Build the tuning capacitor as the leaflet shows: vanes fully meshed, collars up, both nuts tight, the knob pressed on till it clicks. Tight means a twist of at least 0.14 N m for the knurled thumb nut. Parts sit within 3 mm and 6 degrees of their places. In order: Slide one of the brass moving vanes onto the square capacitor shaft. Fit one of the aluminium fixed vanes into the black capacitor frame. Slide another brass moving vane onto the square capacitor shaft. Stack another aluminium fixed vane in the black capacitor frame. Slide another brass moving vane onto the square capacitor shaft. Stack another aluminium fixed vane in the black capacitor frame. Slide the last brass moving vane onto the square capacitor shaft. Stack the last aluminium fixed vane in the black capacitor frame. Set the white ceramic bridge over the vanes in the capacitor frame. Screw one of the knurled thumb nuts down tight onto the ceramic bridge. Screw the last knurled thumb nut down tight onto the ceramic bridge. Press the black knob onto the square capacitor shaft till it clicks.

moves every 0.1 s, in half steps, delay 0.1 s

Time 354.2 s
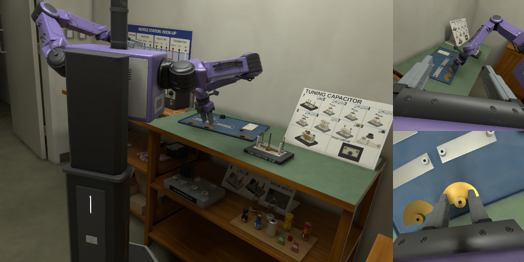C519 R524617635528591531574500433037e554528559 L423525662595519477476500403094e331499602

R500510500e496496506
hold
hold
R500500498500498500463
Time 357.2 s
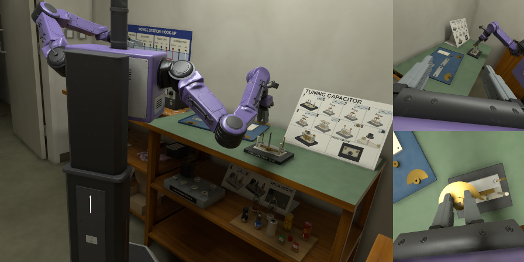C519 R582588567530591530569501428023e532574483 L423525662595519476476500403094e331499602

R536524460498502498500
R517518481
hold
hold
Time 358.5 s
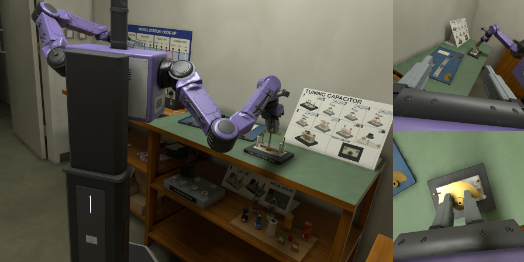C519 R590594558531591529568500427023e527577480 L423525662595519476476500403094e331499602

R500508500498500500500
R500504500
hold
hold
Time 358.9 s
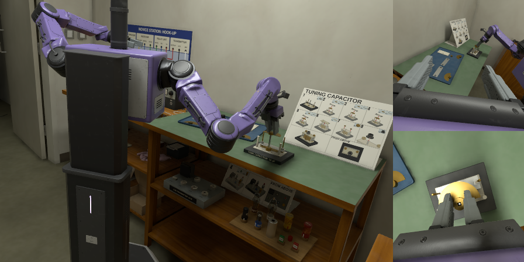C519 R590596558531591528568500426023e527577480 L423525662595519477476500403094e331499602

R500522500
R500546500
R500566500
R500568500
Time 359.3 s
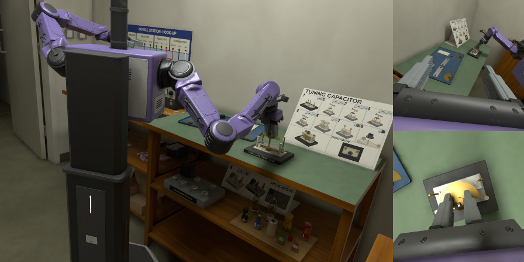C519 R590601558531591528568500427023e525579480 L423525662595519477476500403094e331499602

R500556500502500500500
R500536500502500500510
R500518500500500500508
hold
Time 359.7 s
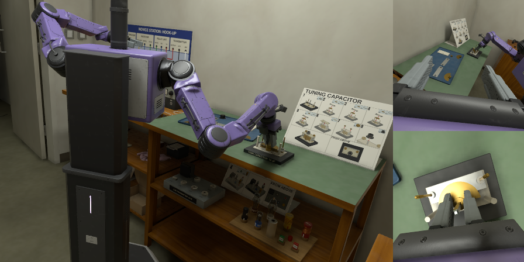C519 R590610558531591529568500426032e520584481 L423525662595519477476500403094e331499602

hold
hold
hold
R498478500
R498454500e518478493
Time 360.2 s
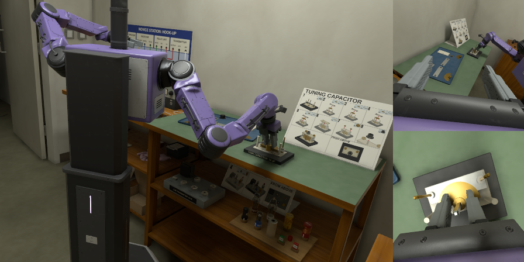C519 R590611558531591528568500426031e520584481 L423525662595519477476500403094e331499602

R500422500e532466492
R500404506e544460500
R502408536500498500500e561460517
R505428568500496500500e574462536
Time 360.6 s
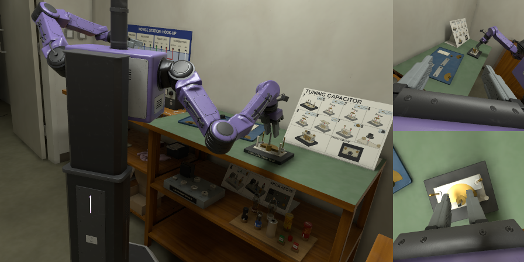C519 R590596558531591528568500427031e525579480 L423525662595519476476500403094e331499602

R507462598500492500500e579468554
R506488614500490500500e575474566
R500504620500490500500e567478569
R494510620502490500500e560476571
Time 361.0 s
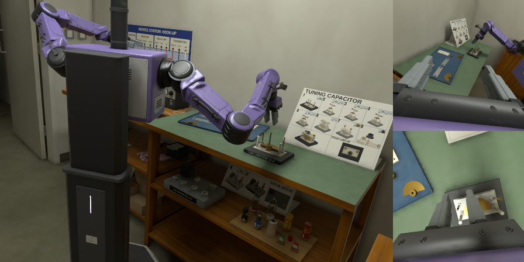C519 R591590576529591529571500430031e540572489 L423525662595519477476500403094e331499602

R484512619502490500500
R478514617502490500500
R470516616502490498500e549450570
R464518614502490498496e549424564
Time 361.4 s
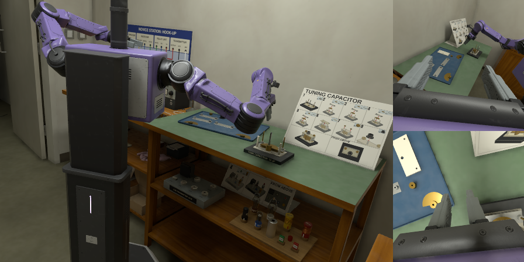C519 R588592599527591531576500434031e551567502 L423525662595519477476500403094e331499602

R455518610502490500500e547396566
R449520607502490500500e538388574
R441522603502490500500e526390585
R435524601502488500500e515406593 Le500500502
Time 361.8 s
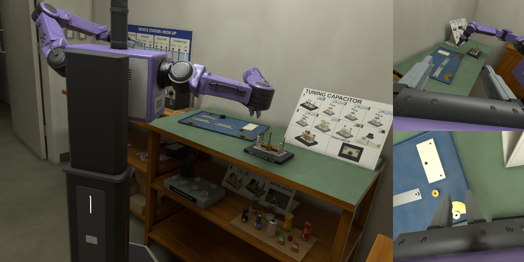C519 R580596619526591533579499439027e559549515 L423525662595519477476500403094e331499602

R427526596502488502500
R419530594502488502500
R424534584504490502500
R433542571502492500500
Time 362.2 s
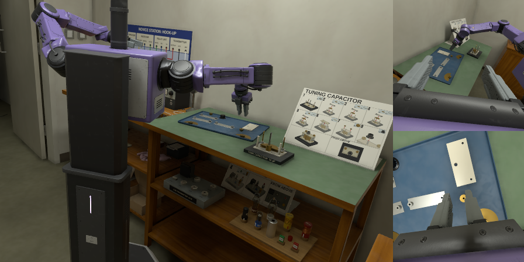C519 R567600637524591534583499445027e561533534 L423525662595519477476500403094e331499602

R456546546e485482567
R475540525
R492526508
R498512500
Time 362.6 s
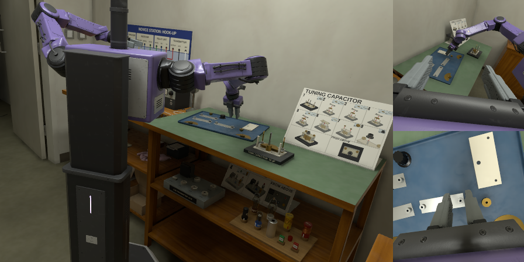C519 R559608645523591535585499447027e558529547 L422525662595519477476500403094e331499602

hold
hold
hold
R500518500500498500500
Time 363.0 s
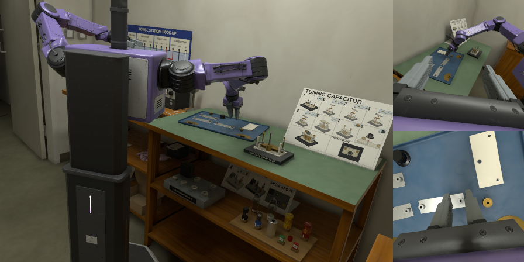C519 R559609645523591536585500447027e558529548 L423525662595519477476500403094e331499602

R500536500
R500552500
R500552500
R500542500
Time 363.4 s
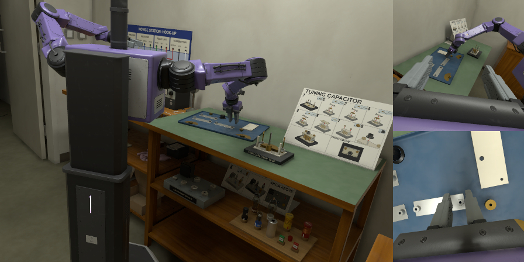C519 R559615645522591536585500448027e558531549 L423525662595519477476500403094e331499602

R500524500
R500510500502500502500
hold
hold
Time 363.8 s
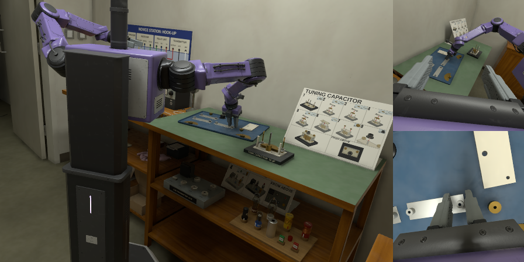C519 R559620645522591536585500448027e558532551 L423525662595519477476500403094e331499602

R500500500500500500473
hold
hold
hold
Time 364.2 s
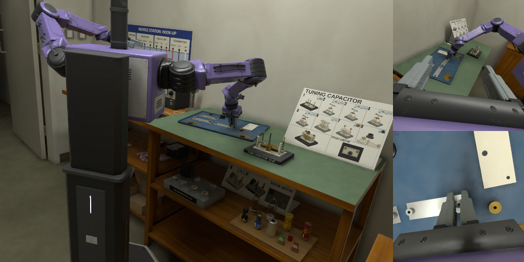C519 R559620645522591536585501448013e558532551 L423525662595519476476500403094e331499602

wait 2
R502476498
R506452492e505484476
R521428473e511484447
R540422450498502498500e516498421
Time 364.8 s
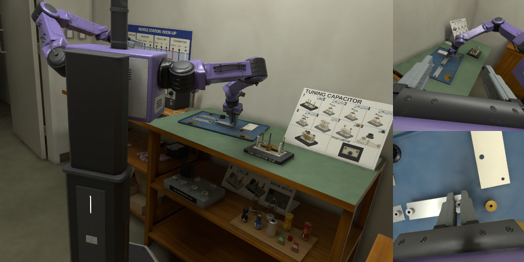C519 R560615644522590537585501448013e558531549 L423525662595519476476500403094e331499602

R556428427498504498500e519530399
R566438415498506498500
R569448406498506498500
R569454404498506498500
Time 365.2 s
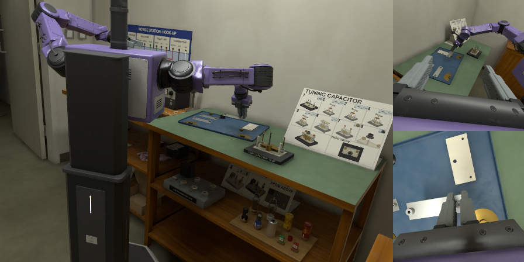C519 R570601631523590536584500446013e561534532 L423525662595519476476500403094e331499602

R565458401498506498500
R563462397498506498500
R563464393498506498500
R563468391496506498500
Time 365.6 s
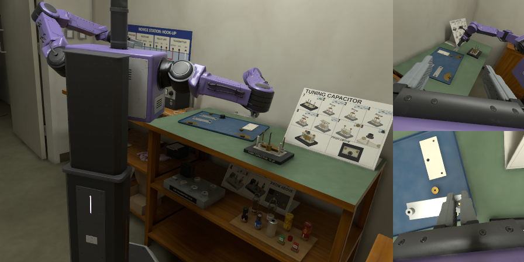C519 R582594613525590535582499443013e559550513 L423525662595519476476500403094e331499602

R559474387496506496500
R554478385496506496500
R552482381498506496500
R550486379498508498500e451542442
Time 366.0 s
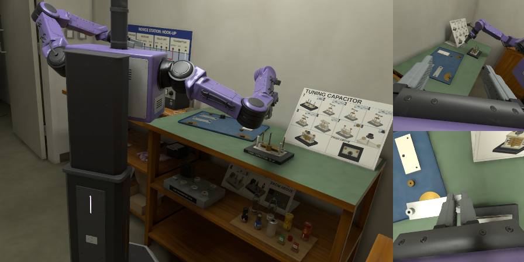C519 R592589592528590533580497441013e551561499 L423525662595519476476500403094e331499602

R546492378e449542448
R542498378496506498500
R538508382496506498500e448532457
R533516392496506498500e450534466
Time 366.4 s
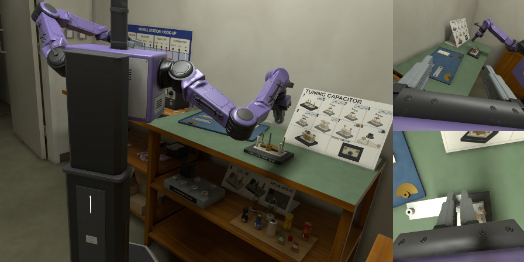C519 R600587570530590531578496438013e542569489 L423525662595519476476500403094e331499602

R522524421498504498500
R514530451
R507522480
hold
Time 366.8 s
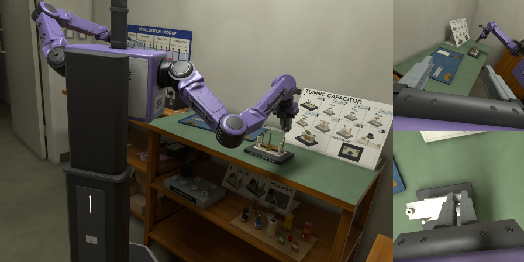C519 R604592557531590530577494436013e534574484 L423525662595519476476500403094e331499602

hold
R500500500500502500500
hold
hold
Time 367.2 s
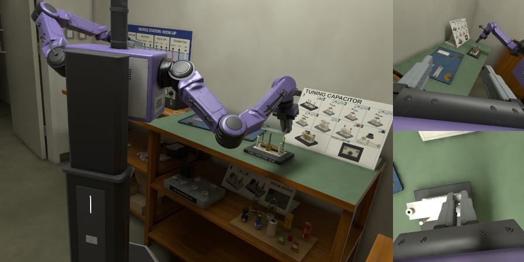C519 R604592556532590529576494436013e533575484 L423525662595519477476500403094e331499602

hold
R500502500
R500504498498498500500
R500508498
R500510500
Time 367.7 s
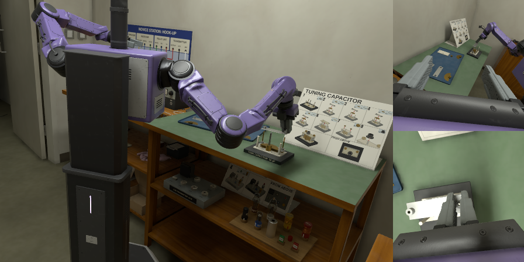C519 R604593556531590529577494436013e533575484 L423525662595519477476500403094e331499602

R500512500
R500512500
R500512500
R500512500
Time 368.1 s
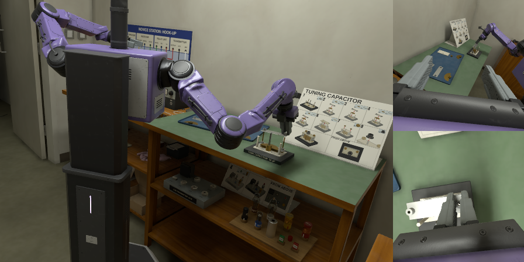C519 R604595556531591529577494436013e533575484 L423525662595519477476500403094e331499602

R500514500
R498514500
R498512500
R498512502
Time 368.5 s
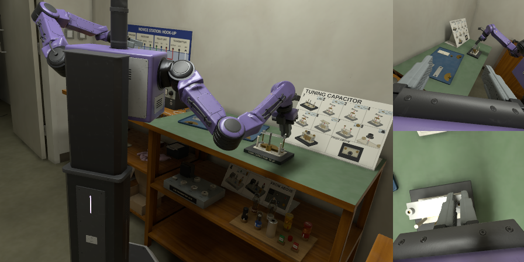C519 R604598556531591529577494436013e532576484 L423525662595519477476500403094e331499602

R498512502
R498514500
R498514502
R498514502
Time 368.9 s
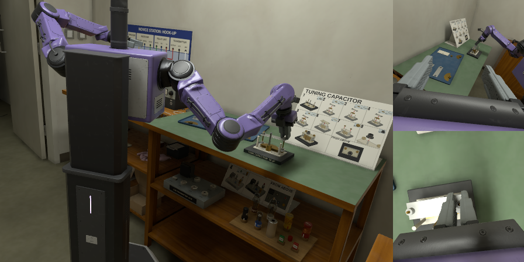C519 R604600556532590529577493436013e531578484 L423525662595519476476500403094e331499602

R498512502
R500510500
R500506500
hold
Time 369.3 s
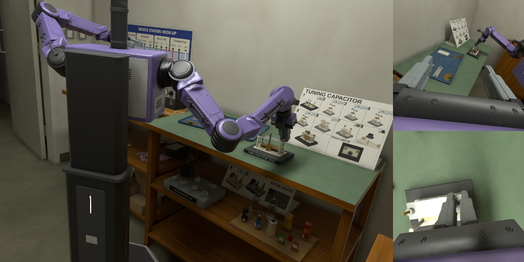C519 R604602556531591529577494436013e530579484 L423525662595519476476500403094e331499602

R500500500
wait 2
R500514500502502502500
R500526500
R500532500504500504500
R500528500504500504500
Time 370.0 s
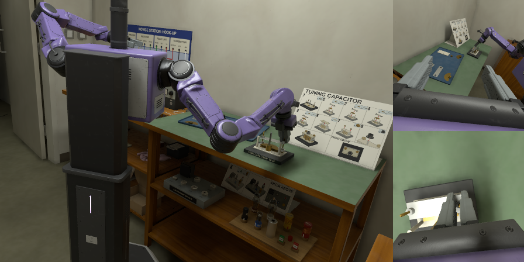C519 R604605556531591529576495436013e530580485 L423525662595519477476500403094e331499602

R500522500504500506500
R500514500504500506510
R500506500502500504508
hold
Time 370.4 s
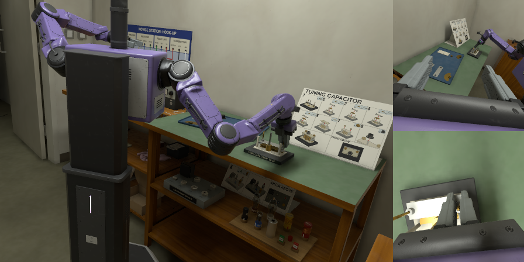C519 R604609556528591532577499436013e528582486 L423525662595519477476500403094e331499602

hold
hold
hold
R500478500
R500452500
